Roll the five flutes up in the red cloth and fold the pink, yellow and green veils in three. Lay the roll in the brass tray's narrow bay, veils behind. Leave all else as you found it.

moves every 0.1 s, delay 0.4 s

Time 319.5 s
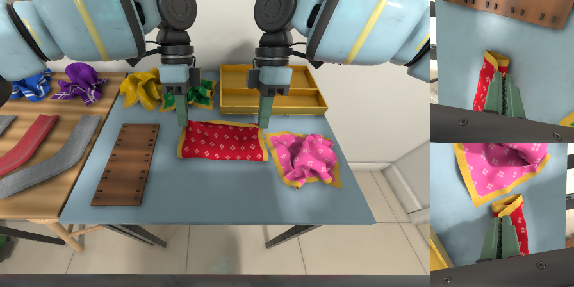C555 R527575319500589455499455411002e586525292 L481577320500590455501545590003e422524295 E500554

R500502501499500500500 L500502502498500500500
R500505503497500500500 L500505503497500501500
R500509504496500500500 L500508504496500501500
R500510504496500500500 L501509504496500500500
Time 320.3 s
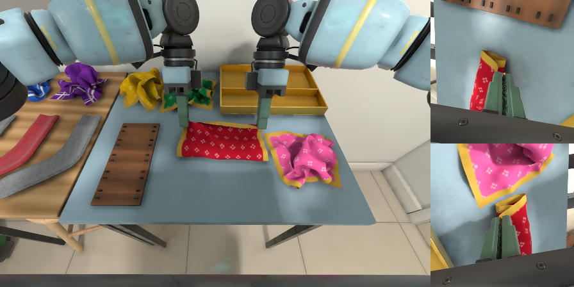C555 R527579320499587451499451413002e582528293 L481580321499587451501549587003e425527296 E500554

R500510501502500500500 L500510501502500500500
R500509500503500500500 L500509500503500500500
hold
R500502500501501500500 L500502500501500500500
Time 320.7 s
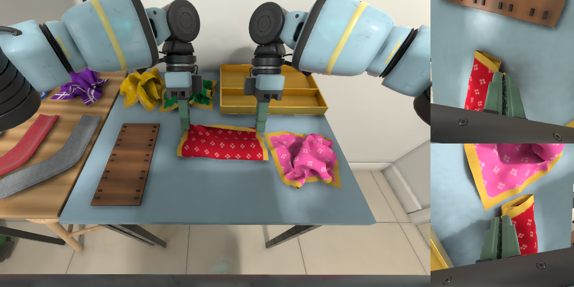C555 R527582321499586450499450414002e582530293 L481583322499586450501550586003e426529296 E500554

hold
R500500500 L500500500
hold
hold
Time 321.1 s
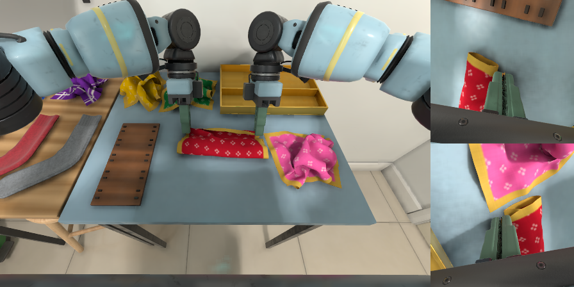C555 R527585322499588452499452412003e582531293 L481587322499588452501548588003e425530296 E500554

hold
R500500500504499500500 L500500501504500500500
R500500501508499500500 L500500502508499500500
R500500502512500500500e512490496 L500499502511499500500e487489498
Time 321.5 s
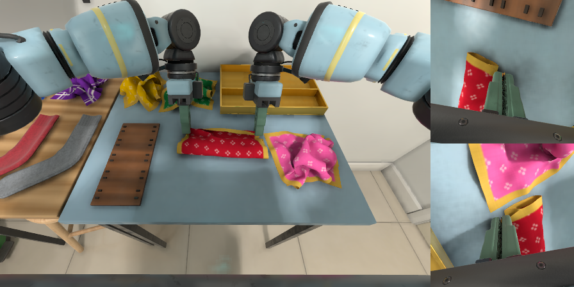C555 R527585322499588452499452412003e583531293 L481587322499588452501548588003e425530296 E500554

R500501503513500500500 L500500503514500500500
R500500503514500500500 L500500504515500500500
R500501503515500500519 L500500504515500500519
R499501503515500500500 L500501504515499500500
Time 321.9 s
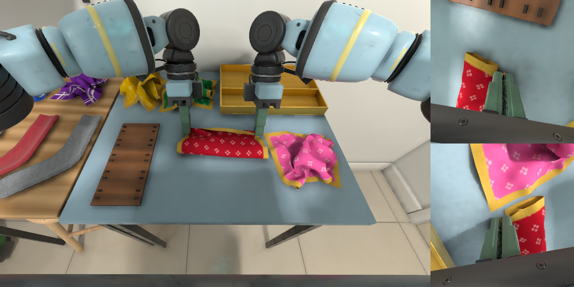C555 R527585322500591460499460409003e585530293 L481587323500591459501541591003e423529296 E500554

R499502504514500500500 L501502504514499500500
R498502506511500500500 L501502506510500500500
R499501509507500500500 L500502508506500500500
R499501512e496496501 L500502511503500500500e502497500
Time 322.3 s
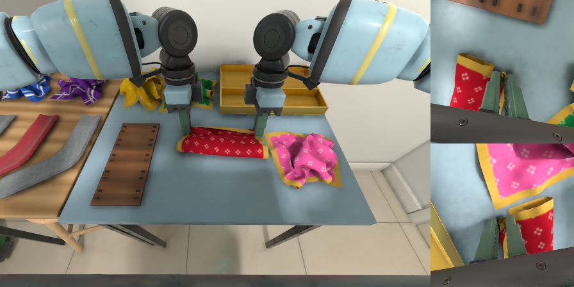C555 R527586323500598480499480402019e591526290 L481587324500598481501519598015e417525294 E500554

R499501514501500500500 L500501514
R499500515 L500500515501500500500
R500500515 L500500514
R500498510501500500500 L500497509501500500500
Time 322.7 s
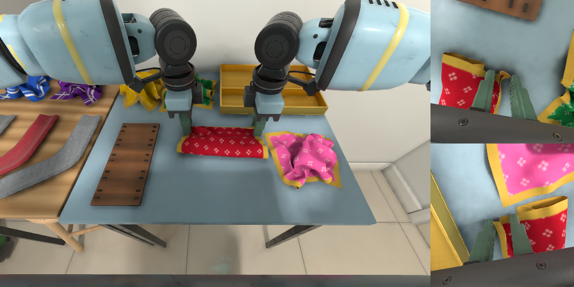C555 R526586327500600495499495400022e593525289 L481588327500600494500506600022e414523293 E500554

R501495503502500500500 L499494503502500500500
R501489499504500500500 L499489499504500500500
R501485497504500500500 L499485498504500500500
R501486495 L499485496
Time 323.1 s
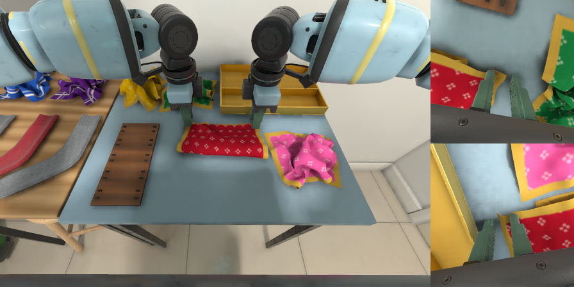C555 R526586333500600495499495400022e590525290 L481588333500600495500505600022e417523294 E500554

R501487494501500500500 L498487493501500500500
R501488492 L499488491
R502489489 L499489490e496489497
R502491490 L499492490e496491497
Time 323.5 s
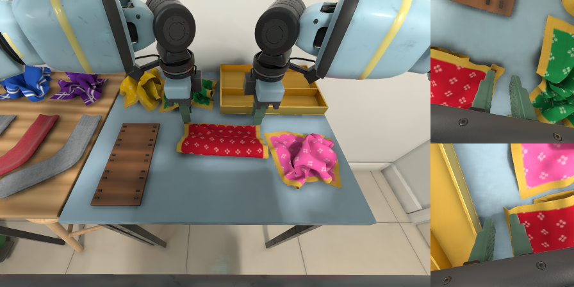C555 R526581332500600500499500400022e591523290 L481583333500600500501500600022e416521293 E500554

R501493491 L499493491
hold
L500500498
R501500500
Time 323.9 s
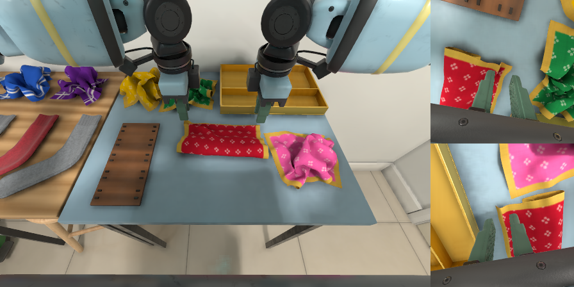C555 R527576328500600500499500400022e594520288 L480578329500600500500500600022e413517292 E500554

hold
R500500499500500500513 L500500499500500500511
R500500496500501500500 L499500496500501500500
R501501491500502500522 L499501492500501500521
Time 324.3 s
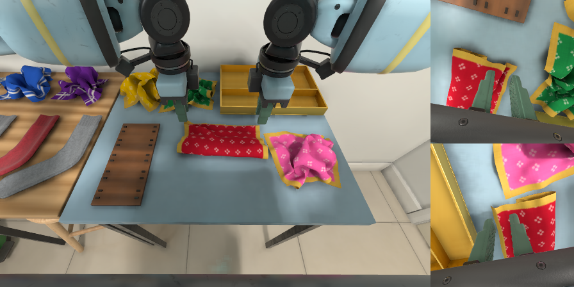C555 R527576327500600500499500400022e595519288 L480577327500600500500500600022e412516292 E500554

R502501486 L498501488500502500500
R501501484500502500513e507495496 L498502485500502500511
R501502483 L498502483500502500500
R501503483499501500509 L498503483499501500507
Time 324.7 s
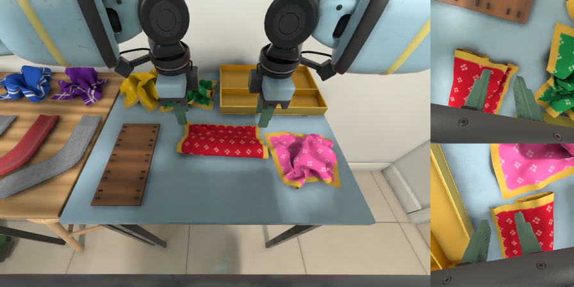C555 R527576325500600500498500400041e595519288 L480577326500600500501500600040e412516291 E500554

R501503485499501500500 L499503486499501500500e496497498
R501505486 L500506487
R501508488 L500508488
R500511490 L500511491
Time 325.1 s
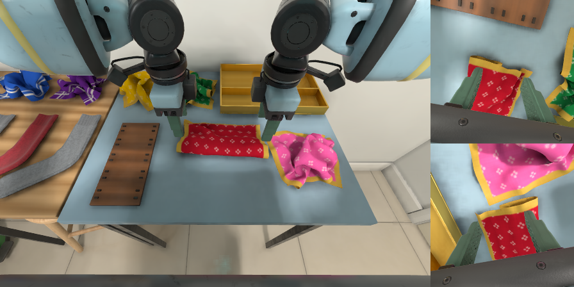C555 R528576318500600500496500400067e599517286 L479577319500600500504500600061e408516290 E500554

R499514494 L500514495500500500500
R500516498 L500516498
R500515500 L500516500
R500513500 L500513500
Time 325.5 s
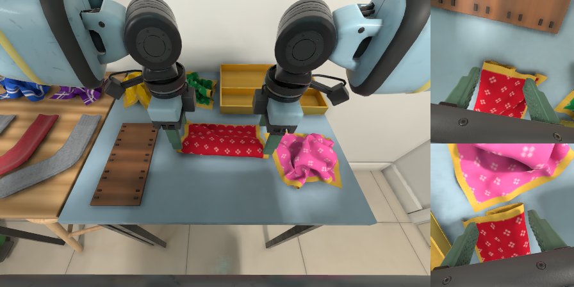C555 R528579313500600500495500400070e601518285 L479580314500600500505500600062e406516290 E500554

R500507499 L500508500
hold
R500500500
hold
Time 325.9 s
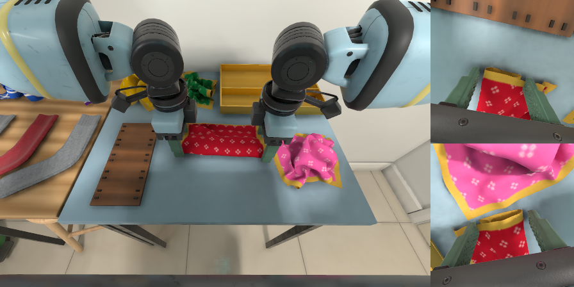C555 R528586312500600500495500400070e601522285 L479587313500600500505500600062e406520290 E500554

R500501500500500500493
hold
hold
hold
R500500501500500500494 L500500500500500500490
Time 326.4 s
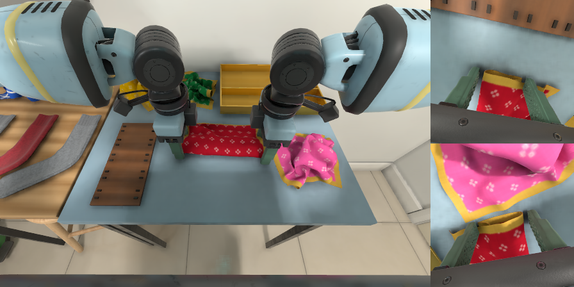C555 R528586312500600500495500400070e601522285 L479588313500600500505500600062e406520290 E500554

R499500501
hold
hold
hold
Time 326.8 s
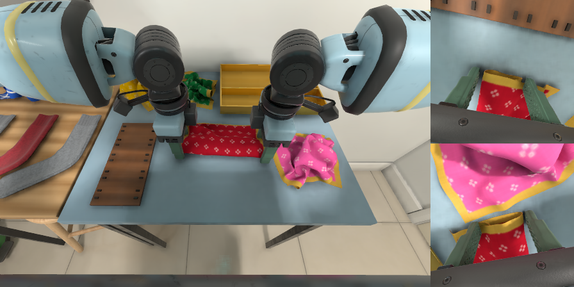C555 R528586312500600500495500400058e601523285 L479588313500600500505500600062e406520290 E500554

hold
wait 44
R500501499500500500493
hold
hold
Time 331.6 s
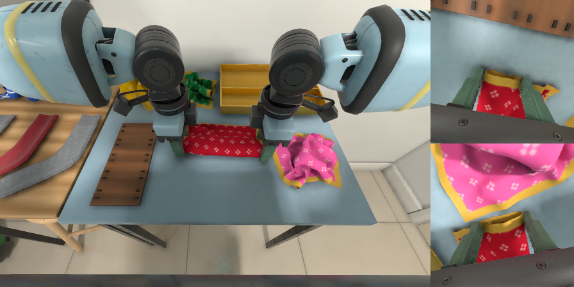C555 R528586312500600500495500400057e601523285 L479588313500600500505500600052e406520290 E500554

hold
hold
hold
hold
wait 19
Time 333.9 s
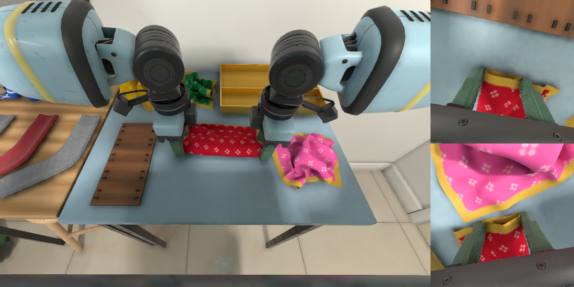C555 R528587312500600500495500400050e601523285 L479588313500600500505500600052e406520290 E500554

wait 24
R500500500500500500492 L500499499500500500490
hold
R500500499
L501501500500500500497
hold
L500500500
R500500500500500500494
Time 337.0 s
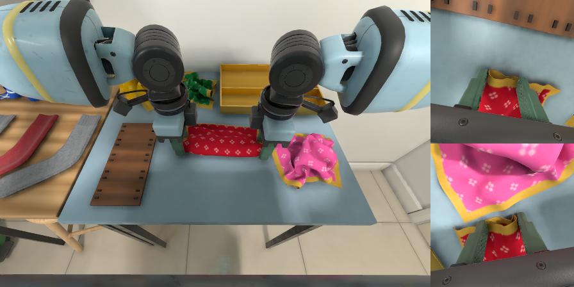C555 R528587312500600500495500400042e601523285 L479587313500600500505500600042e406520290 E500554

hold
R499500499 L500500499
hold
hold
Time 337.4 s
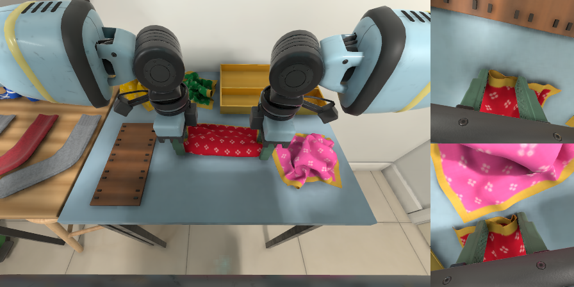C555 R528587311500600500495500400041e601523285 L479588313500600500505500600039e406520290 E500554

R500500500500500500494 L500500500500500500490
hold
hold
hold
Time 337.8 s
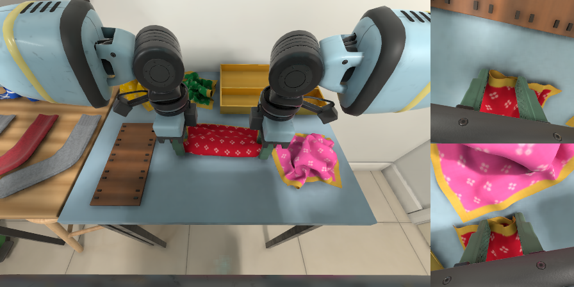C555 R528587311500600500495500400036e601523285 L479588312500600500505500600039e406520290 E500554

hold
hold
hold
hold
hold
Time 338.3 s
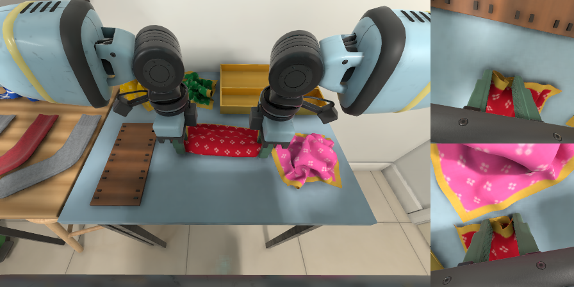C555 R528587311500600500495500400030e601523285 L479588312500600500505500600029e406520290 E500554

hold
hold
hold
hold
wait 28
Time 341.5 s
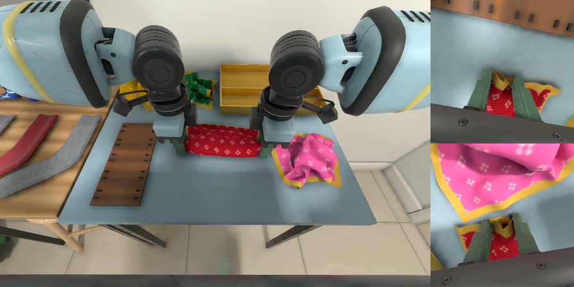C555 R528587311500600500495500400030e601523285 L479588312500600500505500600029e406520290 E500554

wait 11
R500499499500500500490 L501500499500500500490
R499499498500500500490 L502501499500500500490
R499500499500500500490 L502501499500500500490
L500500500500500500497
L500500500
L500500500
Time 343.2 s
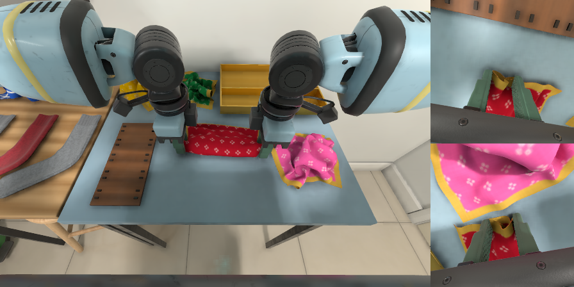C555 R528586311500600500495500400025e601523285 L479588312500600500505500600029e406520290 E500554

hold
hold
hold
hold
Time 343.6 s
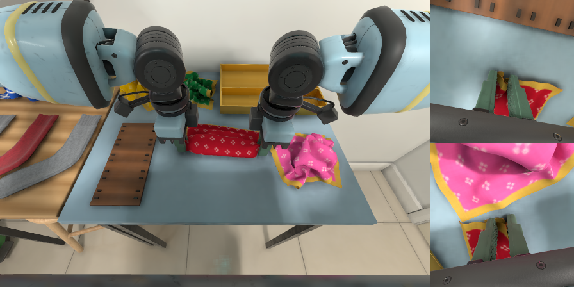C555 R527586311500600500495500400016e601523285 L480588312500600500505500600016e406520290 E500554

R500500499500500500492 L500500499500500500492
R500499499500500500492 L500500499500500500492
R500499499 L500500499500500500495
R500500500500500500495
hold
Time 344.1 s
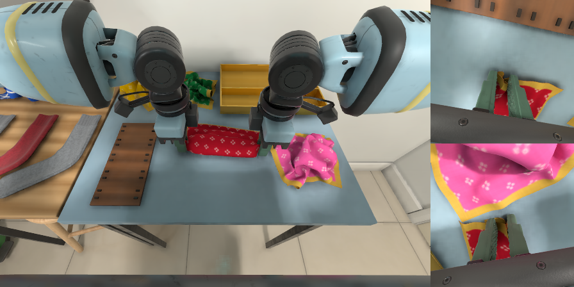C555 R527586311500600500495500400015e601523286 L480588312500600500505500600016e407520290 E500554

hold
hold
R500498499 L500498500
R500495499 L500494500
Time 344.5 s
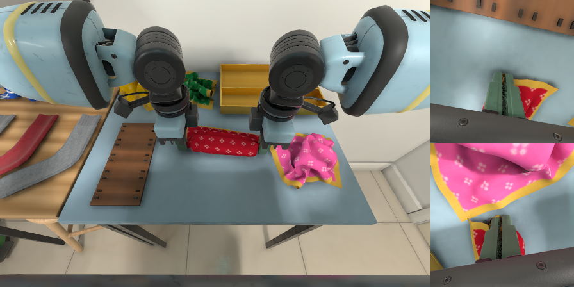C555 R527586310500600500495500400003e601523285 L480588312500600500505500600003e406520290 E500554

R499492499 L500492499
R499491499e500492499 L500491499e500491498
R500492499 L500492499e501493499
R500493499 L500493499e500495499
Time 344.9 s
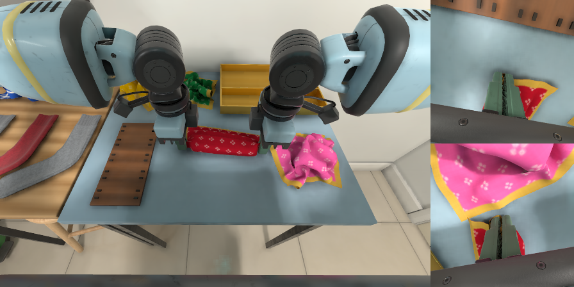C555 R527585310500600500495500400003e601522285 L480587312500600500505500600003e406520290 E500554

L500496499
hold
hold
hold
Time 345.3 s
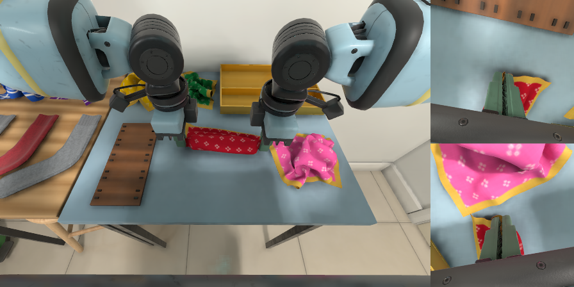C555 R527582310500600500495500400003e601520285 L480583311500600500505500600003e406517290 E500554

hold
hold
hold
R499495500501500500500 L499496500501500500500
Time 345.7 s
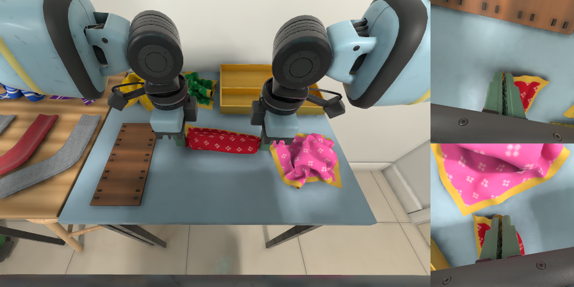C555 R527581310500600500495500400003e601520285 L480583311500600500505500600003e406517290 E500554

R498490499502500500500 L498491499502500500500
R497487498503500500500 L497487498503500500500
R497486498503500500500 L497486497504500500500
R496487498504499500500 L496487497504500500500
R495488498504499500500 L495488497504499500500
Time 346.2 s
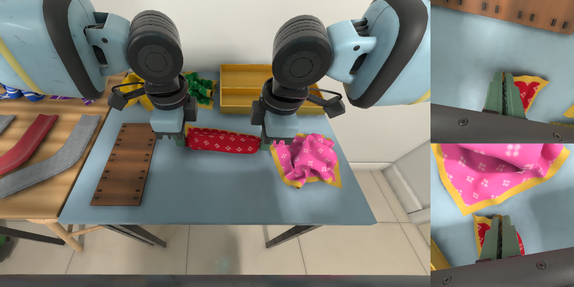C555 R527581310500600500495500400003e601519285 L480582311500600500505500600003e406517289 E500554

R494489498505499500500 L494489496505499500500
R493490498506499500500 L493490495506499500500
R492491497506499500500 L492491495506499500500
R491491497506499500500 L491491495506499500500
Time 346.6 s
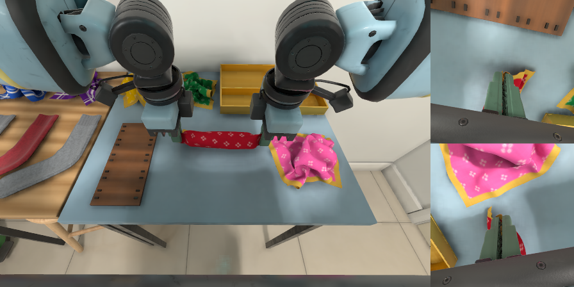C555 R525575309500600506496506400003e600515284 L478576310500600506504494600003e403513287 E500554

R490492497507499500500e493488500 L490492495507499500500
R490493497507499500500 L490492494507499500500
R490494497506499500500 L490494494506499500500
R491495497505499500500 L491496495505499500500
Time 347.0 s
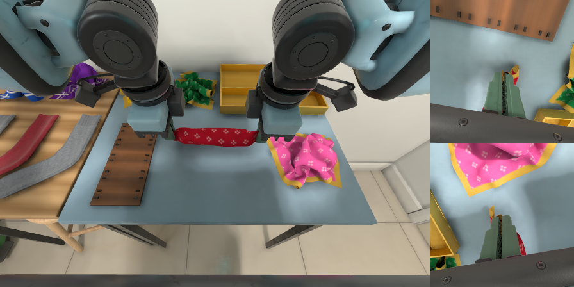C555 R523571308500599514497514401003e599513284 L475572308500599514503486599003e400510285 E500554

L495497497
hold
L500500500
hold
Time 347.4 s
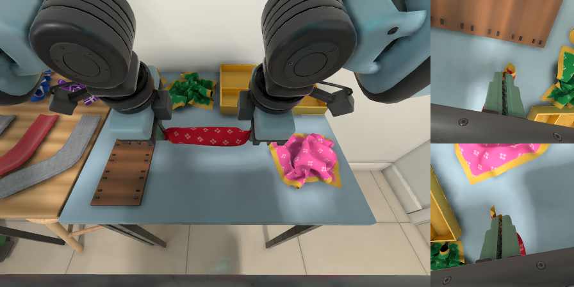C555 R518568307500597523499523403003e596509285 L471569306500597524502476597003e395508282 E500554

hold
hold
hold
hold
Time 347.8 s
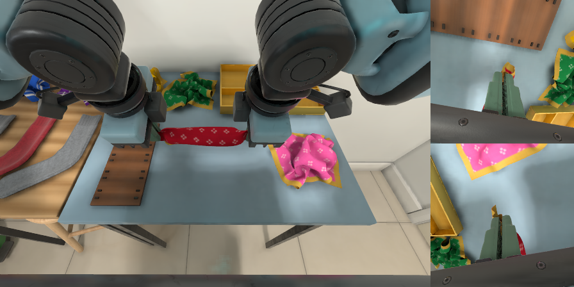C555 R517567306500597526499526403003e595508285 L470568305500597526501474597003e393508280 E500554

hold
hold
hold
R501497503505500500500 L501497503504500499500
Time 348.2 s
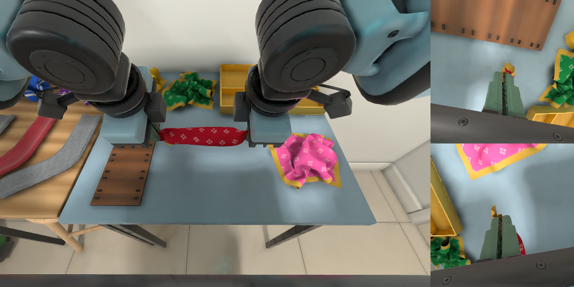C555 R517567306500597526499526403003e595508285 L469568305500597526501474597003e393508280 E500554

R501496506509500500500 L502495506508500499500e500492497
R501497507510500500500 L502496507510500500500e501492498
R502499509510500500500 L501499509511500500500
R501502511510500500500 L500503511510500500500
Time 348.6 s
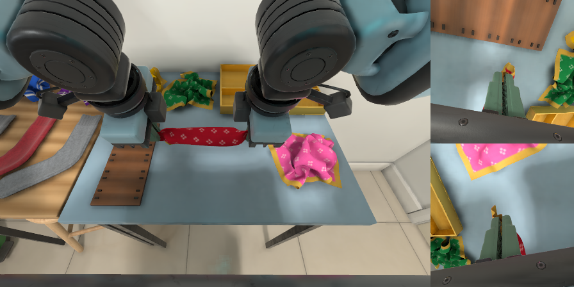C555 R517567306500596526499526404003e595508285 L469568305500596526501474596003e393508280 E500554

R500506511509500500500 L500506511508500500500
R499508510508500500500 L500508511507500500500
R500508510507500500500 L500508510507500500500
R500508509506500500500 L500508509507500500500
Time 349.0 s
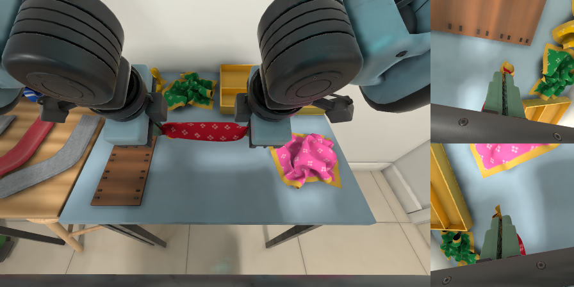C555 R518566309500592539499539408003e595507284 L470567309501592539501461592003e393506280 E500554

R500508508506500500500 L500509508506500500500
R500509508506500500500 L500509509506500500500
R500509508505500500500 L500509509506500500500
R500509508505500500500 L500509508506500500500
